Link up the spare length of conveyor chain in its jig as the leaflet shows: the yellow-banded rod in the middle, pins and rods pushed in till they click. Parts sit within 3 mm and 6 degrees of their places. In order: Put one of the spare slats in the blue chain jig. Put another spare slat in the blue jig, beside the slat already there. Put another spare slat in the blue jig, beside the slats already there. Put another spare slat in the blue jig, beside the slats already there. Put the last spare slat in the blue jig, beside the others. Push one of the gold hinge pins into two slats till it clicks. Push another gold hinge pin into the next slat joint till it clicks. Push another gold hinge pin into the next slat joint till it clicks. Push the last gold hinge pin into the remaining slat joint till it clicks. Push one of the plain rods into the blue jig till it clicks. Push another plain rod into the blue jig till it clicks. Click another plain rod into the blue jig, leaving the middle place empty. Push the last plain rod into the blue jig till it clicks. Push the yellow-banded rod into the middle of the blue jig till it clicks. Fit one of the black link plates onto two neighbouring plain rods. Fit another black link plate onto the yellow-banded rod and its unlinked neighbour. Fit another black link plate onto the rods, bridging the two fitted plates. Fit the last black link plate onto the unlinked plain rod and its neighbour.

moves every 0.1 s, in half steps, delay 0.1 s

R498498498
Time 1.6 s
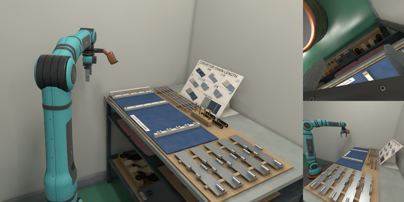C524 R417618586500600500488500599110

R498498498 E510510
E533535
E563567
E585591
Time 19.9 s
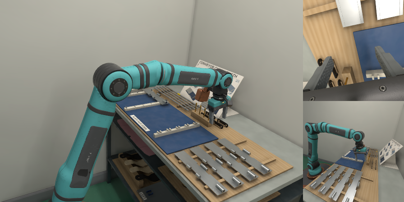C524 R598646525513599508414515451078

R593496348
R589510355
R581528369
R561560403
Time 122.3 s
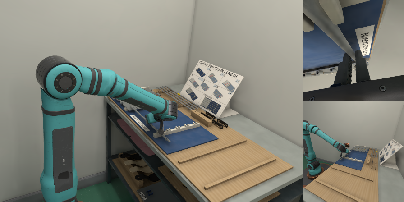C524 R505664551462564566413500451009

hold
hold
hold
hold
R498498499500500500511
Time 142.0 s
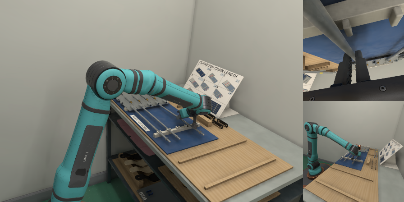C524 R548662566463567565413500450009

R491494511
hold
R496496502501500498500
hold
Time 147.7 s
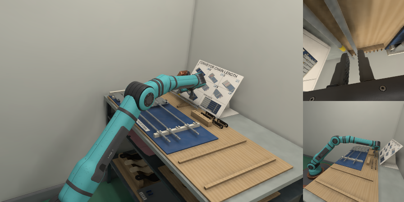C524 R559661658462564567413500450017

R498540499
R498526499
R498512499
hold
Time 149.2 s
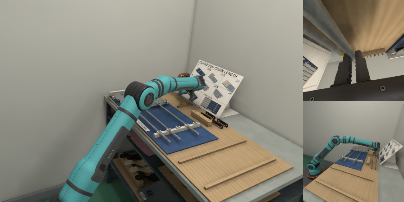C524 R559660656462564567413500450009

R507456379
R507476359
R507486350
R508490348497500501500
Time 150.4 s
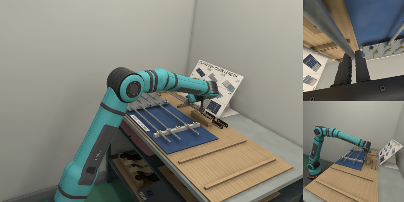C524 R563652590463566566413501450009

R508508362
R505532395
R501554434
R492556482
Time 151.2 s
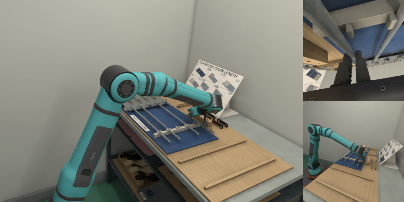C524 R563662571463567564413500450009

R498496499
hold
hold
R493496508
R488496516502500501500
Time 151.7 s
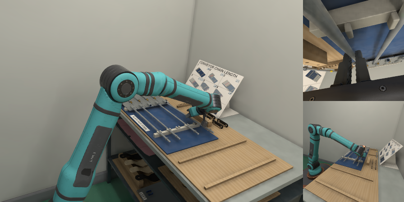C524 R562662571463567564413500450009

R486496520
R487496518
R489496515
R491496511
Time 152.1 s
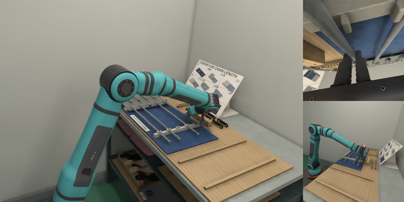C524 R560662574463567565413500450009

R493496508
hold
hold
hold
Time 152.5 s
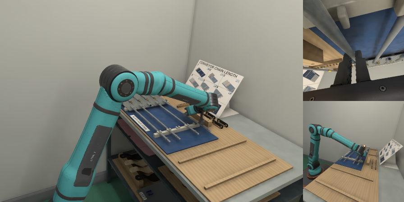C524 R560662576463567565413500450009

R497500501503500502500
R495506504505500503500
R491510511507500504500
R487508518
R484502523
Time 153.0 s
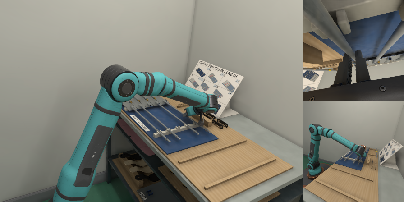C524 R559664577462564566413500450009

R484498523
R485496522
R487496518
hold
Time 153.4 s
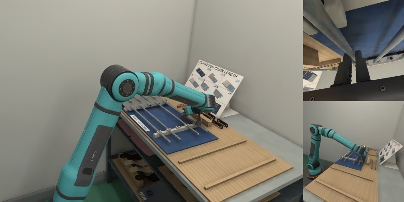C524 R557664581462564567413500450009

hold
hold
R498496499
R501496494
R502496492
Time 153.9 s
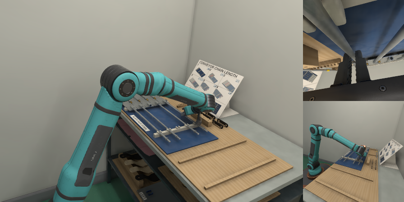C524 R557664581462564566413500450009

hold
hold
R497498498502500501511
R497498501
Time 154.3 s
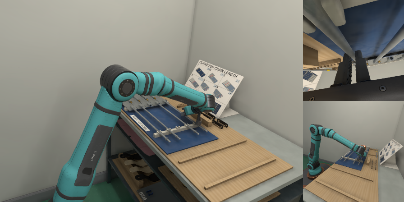C524 R557664581462564567413500450019

hold
hold
hold
R497496498
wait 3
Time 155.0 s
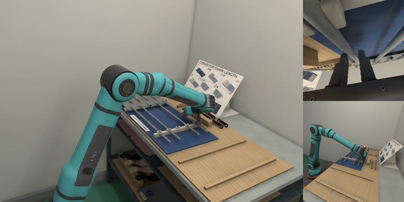C524 R557664581462564567413500451020

hold
R504474489
R510448487
R511420509
R509412549
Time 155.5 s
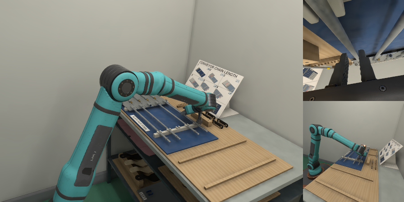C524 R558659580462564567413500451020

R509434602
R509462641500500500497
R512486664
R511496674
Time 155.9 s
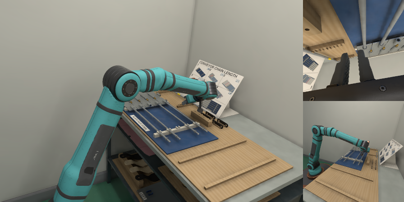C524 R560651599462564566413499450017

R511496677
R511496677
R511498677
R511500677
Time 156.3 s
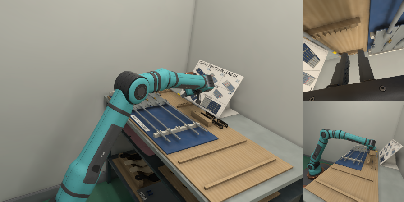C524 R562651627462564566413499450017

R511500677
R511506670
R510534639
R505558600503500499500
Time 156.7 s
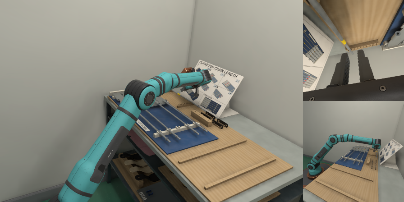C524 R564652654461564566413499450017

R503556555
hold
R499508506
hold
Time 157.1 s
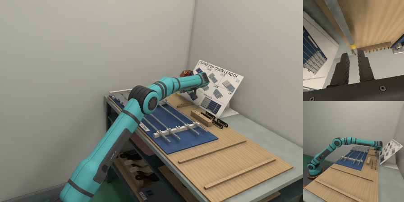C524 R565659661462564567413500450017

hold
hold
R499514497
R499528497
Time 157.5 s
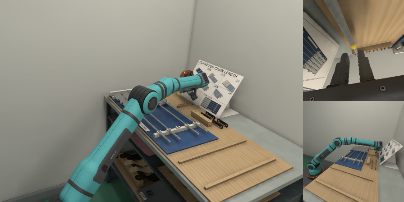C524 R565660661462564567413500450017

R499540497
R499538497
R498526496
hold
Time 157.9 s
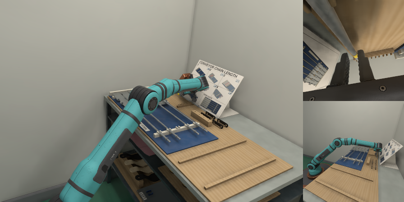C524 R565667661462564567413500450017

hold
R498496499499500497483
hold
hold
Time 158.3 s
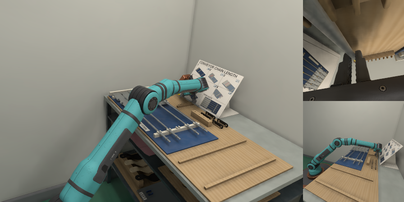C524 R565667661462564567413500450009

R498496499500500500500
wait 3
R498470496
R496446491
R491422467
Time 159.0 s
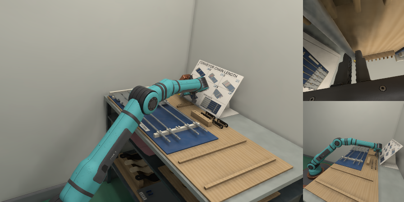C524 R565665661462564567413500450009

R485418438
R476436398
R468458371498500499500
R463478352
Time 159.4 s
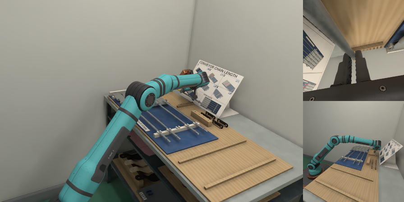C524 R562655649462564567413500450009

R462488345
R461492342
R459492341
R460492341497500498500
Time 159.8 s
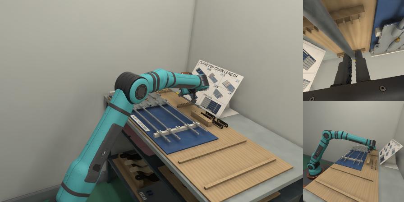C524 R556654624463564567413500451009

R460492341
R461492342
R461492342
R463492343
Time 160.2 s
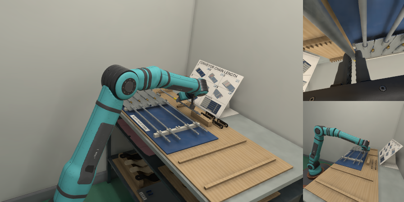C524 R550653599463565566413501451009

R461492342
R461492342497498498500
R461492342
R462496345
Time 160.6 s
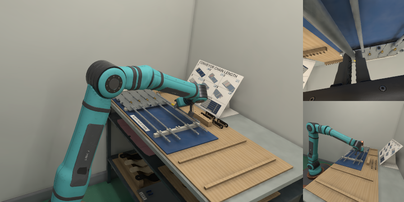C524 R544652575463566566413501450009

R464504353
R473530383497500501500
R479554424
R482560471
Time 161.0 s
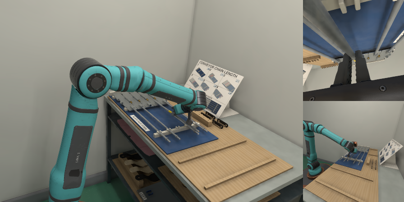C524 R539656555464567565413501451009

R483548506
R484524516
hold
hold
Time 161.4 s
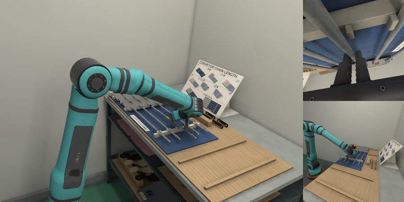C524 R537662556463567564413500450009

hold
R493496508
R488496516
R485496522
R487496518
